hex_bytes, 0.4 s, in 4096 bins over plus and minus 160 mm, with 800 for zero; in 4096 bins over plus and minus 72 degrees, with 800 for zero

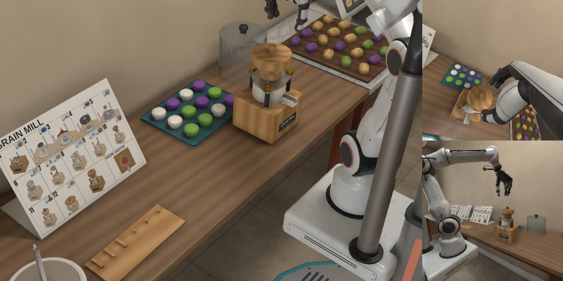R 230 841 1608, -4 100 0, -65 -2 76, 81, tips 21 15 176, 33 117 178, 8 118 177, -14 57 94, -31 55 84. Base. Camera 1275, 1 63 78, 100 -1 0

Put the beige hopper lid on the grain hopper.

done
